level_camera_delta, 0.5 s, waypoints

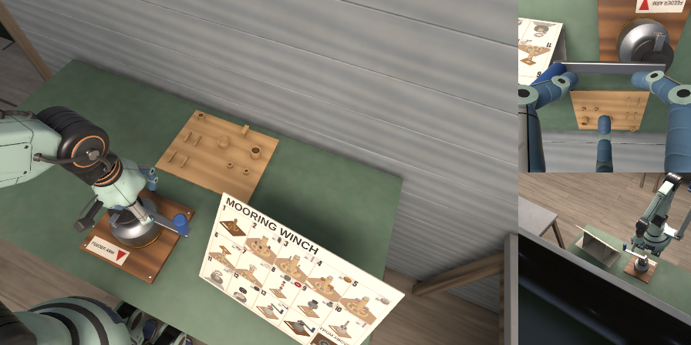R -233 592 272, 6 99 8, -59 -3 81, 70, tips 0 -43 147, 38 22 147, -37 21 147. Base. Camera 867, 3 86 51, 100 -4 0

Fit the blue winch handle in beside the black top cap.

R497487506500500500501t500501500i500500500m500500500 B500500500
